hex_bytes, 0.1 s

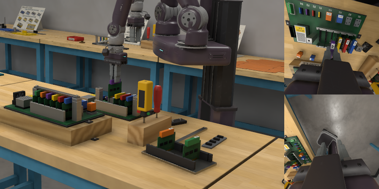R -26 287 2372, 0 100 0, 60 0 80, 40. L -103 405 1877, 0 100 0, 80 0 -60, 11. Base. Camera 1415, 1 24 97, 100 -4 0

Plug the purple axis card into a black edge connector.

80080080080080080093B7F87FA82F800800800FFF800800800
